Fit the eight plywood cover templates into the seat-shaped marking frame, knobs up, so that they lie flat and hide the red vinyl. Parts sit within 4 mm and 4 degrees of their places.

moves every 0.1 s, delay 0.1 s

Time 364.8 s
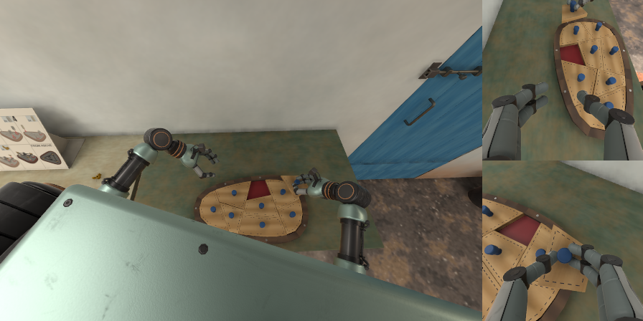C560 R557668321458577548574499567013t500486645i512516646m488515646e559629216 L470654332563577498497500400043t500531646i512470647m488470647e397615262

R483497500500481501500
R485497500500484500500
R488497500500487500500
R494498499500493500500
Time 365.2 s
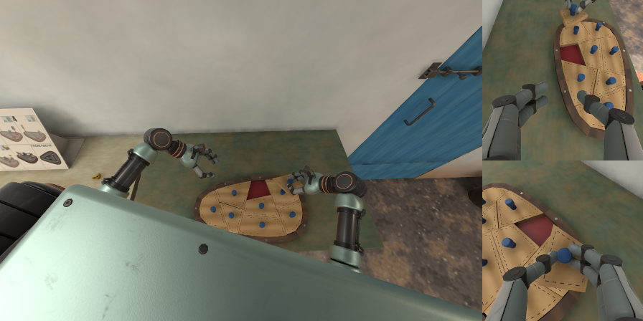C560 R550667321447577536556499583013t500486645i512516646m488515646e558629224 L470654332563577498497500400043t500531646i512470647m488470647e397615262

hold
hold
B500500501
B500497507
B500492519
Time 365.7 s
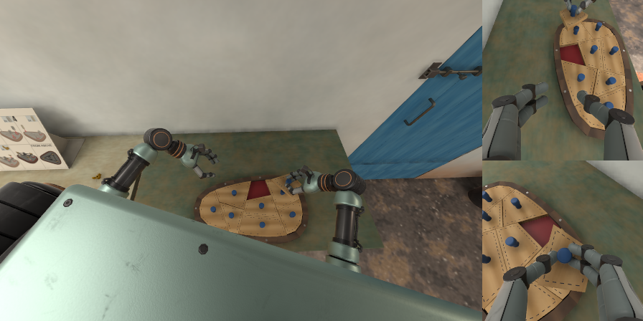C560 R549667321446577534552499585013t500486645i512516646m488515646e558629226 L470654332563577498497500400043t500531646i512470647m488470647e397615262

L501499499 B500487533
B500482545
B500477557
B501472567
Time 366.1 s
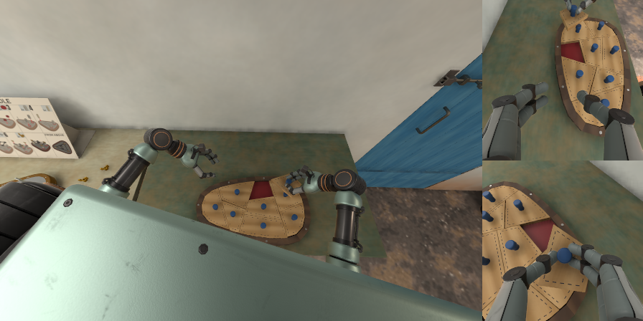C560 R549667321446577534552499585013t500486645i512516646m488515646e558629225 L470654332563577498497500400043t500531646i512470647m488470647e398615262

R501499499 B501470573
B501469577
B501469579
B501469578
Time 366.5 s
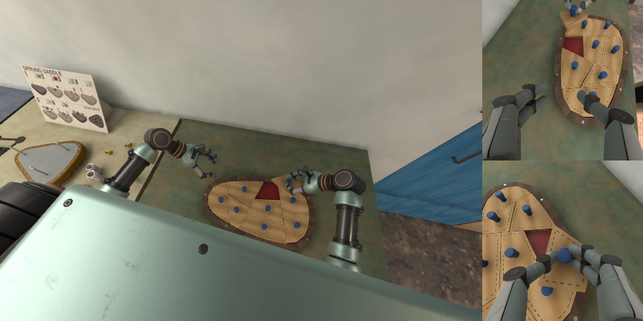C560 R549667322446577534552499585013t500486645i512516646m488515646e558629226 L470654332563577498497500400043t500531646i512470647m488470647e397615263

B501470576
B501473568
B501477559
B500480549
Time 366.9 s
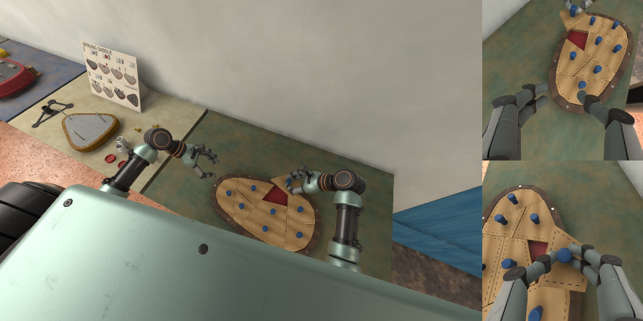C560 R548667322446577534552499585013t500486645i512516646m488515646e558629227 L470654332563577498497500400043t500531646i512470647m488470647e397615261

B500485537
B500491522
B500497509
hold
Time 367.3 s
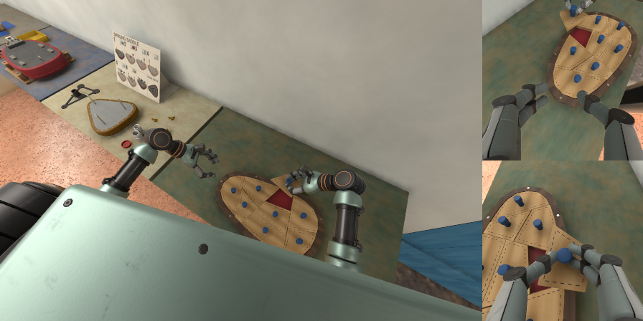C560 R548667322446577534552499585013t500486645i512516646m488515646e557629226 L470654332563577498497500400043t500531646i512470647m488470647e397615263

hold
hold
hold
hold
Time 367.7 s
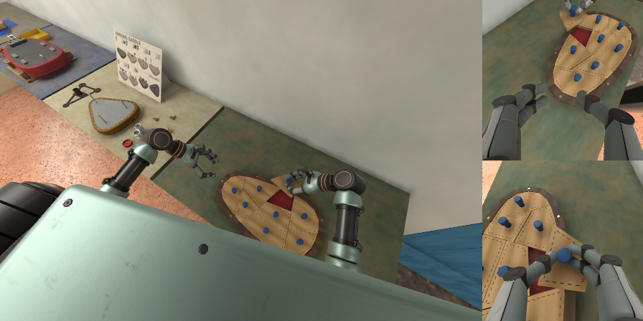C560 R549667321446577534552499585013t500486645i512516646m488515646e558629226 L470654332563577498497500400043t500531646i512470647m488470647e397615262

R500501495500497500500
R498503491500493500500
R496506487500489500500
R496508484499486500500
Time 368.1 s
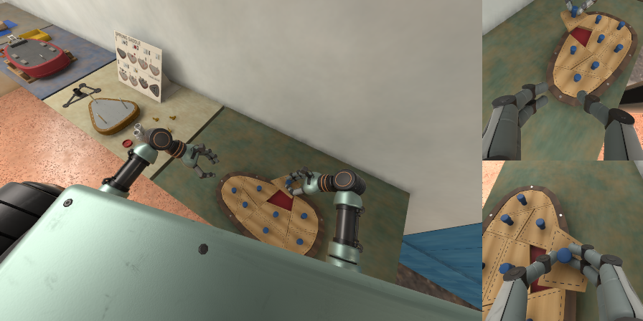C560 R548668320445577531548499588013t500486645i512516646m488515646e558629225 L470654332563577498497500400043t500531646i512470647m488470647e397615262

R496509483499485500500
R496509484500486500500
R496510484500487499500
R496511486499488499500
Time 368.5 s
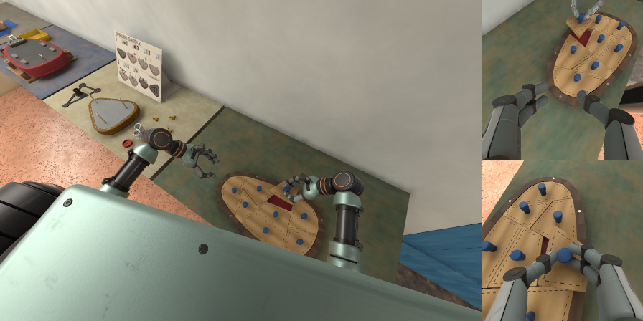C560 R546671313440577519530500595013t500486645i512516646m488515646e559629226 L470654332563577498497500400043t500531646i512470647m488470647e397615262

R497510490499491500500
R498508494500495500500
R500505497
hold
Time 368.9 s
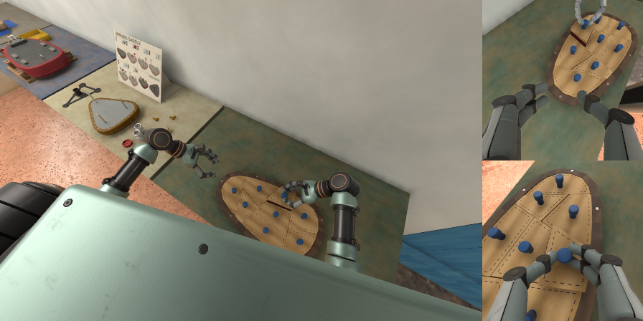C560 R545676309438578511517500598013t500486645i512516646m488515646e559629226 L470654332563577498497500400043t500531646i512470647m488470647e397615262

R501499499500500500500t500515494i500487495m500487495
hold
R500499499
hold
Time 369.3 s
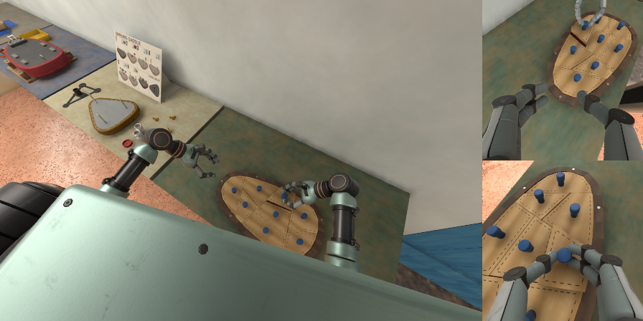C560 R545676309438578510517500599013t500485645i512516646m488515646e559629226 L470654332563577498497500400043t500531646i512470647m488470647e397615262

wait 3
R501502499500499500500
R501504500499499499500
R501505500
R500505500
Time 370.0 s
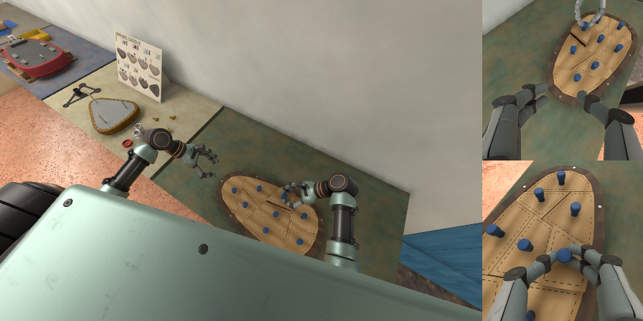C560 R545678309439578509516501599013t500485645i512516646m488515646e559629227 L470654332563577498497500400043t500531646i512470647m488470647e397615262

R500507499
R500507499
R500506498
R500504499
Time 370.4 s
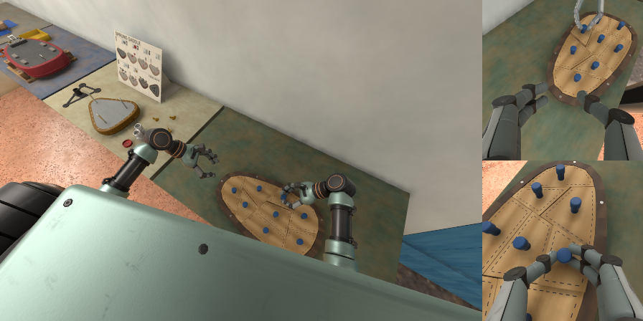C560 R545680309439579509516501599013t500485645i512516646m488515646e558629228 L470654332563577498497500400043t500531646i512470647m488470647e397615262

R500504499
R500503499
hold
hold
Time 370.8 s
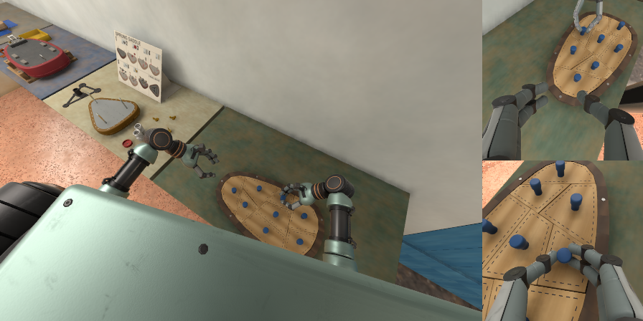C560 R545682309439579509516501599013t500485645i512516646m488515646e558629228 L470654332563577498497500400043t500531646i512470647m488470647e397615262

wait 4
R501500499t500508497i500493498m500493498
R501501499t500499500i500499500m500499500
R501500499t500498500i500501500m500502500
Rt500498500i500503500m500503500
Rt500497500i500504500m500504500
R500499499t500491500i500509500m500508500
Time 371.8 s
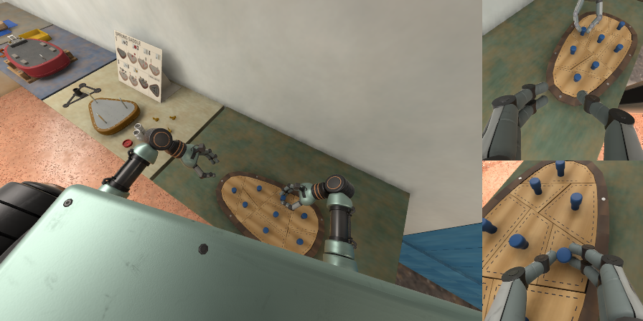C560 R545683309439579509516501599018t500483645i512518646m488517646e559629228 L470654332563577498497500400043t500531646i512470647m488470647e397615262

Rt500486500i500513500m500514500
Rt500489500i500509500
Rm500507500
Rm500502500
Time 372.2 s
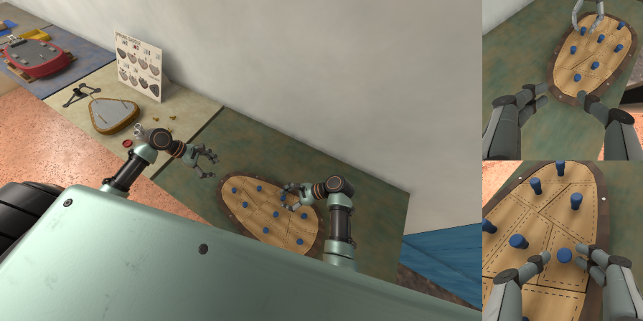C560 R545683309439579509516501599042t500470646i512529646m488530646e558629228 L470654332563577498497500400043t500531646i512470647m488470647e397615262

Rt500499500
hold
R499499499
hold
R500499499
hold
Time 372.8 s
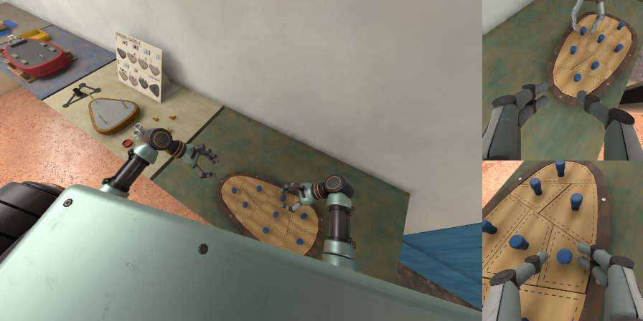C560 R545682309439579509516501599044t500469646i512530646m488530646e558629228 L470654332563577498497500400043t500531646i512470647m488470647e397615262

R501492499
R501480499
R504469499
R509465498
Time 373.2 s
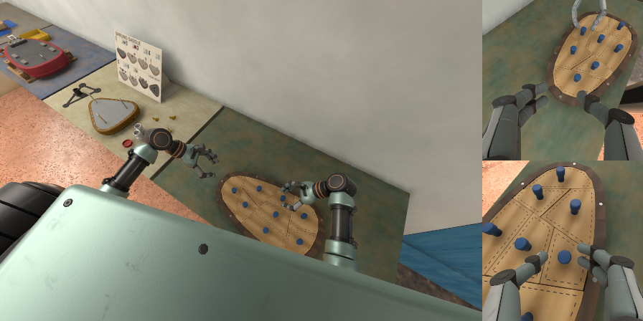C560 R545677309439579509516501599044t500469646i512530646m488530646e558629227 L470654332563577498497500400043t500531646i512470647m488470647e397615262

R515463497
R517464497
R516467497
R513473497
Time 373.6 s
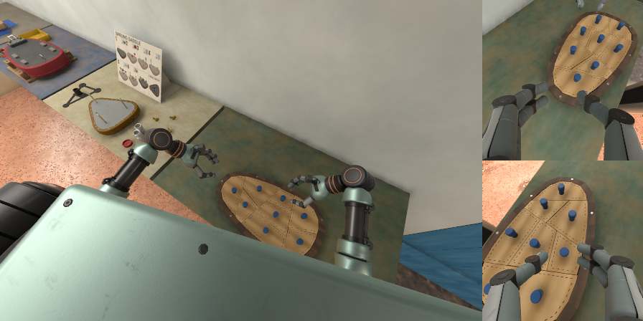C560 R551663308439579509516501599044t500469646i512530646m488530646e564629227 L470654332563577498497500400043t500531646i512470647m488470647e397615262

R509481497
hold
R501497499
hold
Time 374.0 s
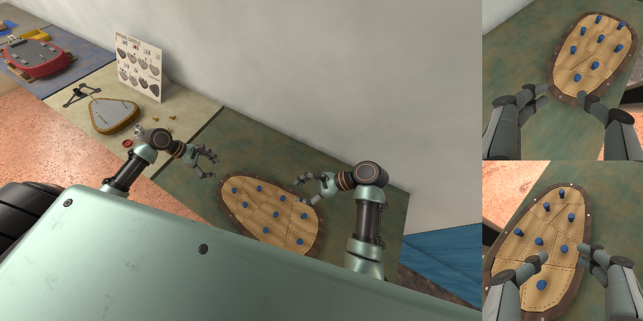C560 R554656308439579509516501599044t500469646i512530646m488530646e569628227 L470654332563577498497500400043t500531646i512470647m488470647e397615262

hold
hold
hold
hold
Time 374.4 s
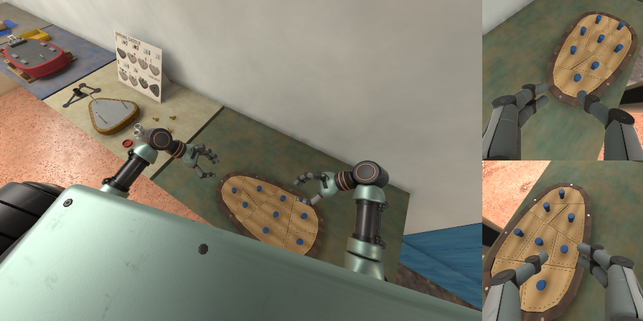C560 R554656308439579509516501599044t500469646i512530646m488530646e569628228 L470654332563577498497500400043t500531646i512470647m488470647e397615262

hold
hold
hold
hold
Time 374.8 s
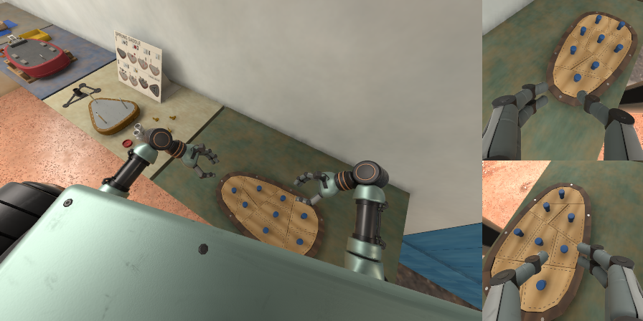C560 R554656308439579509516501599044t500469646i512530646m488530646e569628228 L470654332563577498497500400043t500531646i512470647m488470647e397615262

done
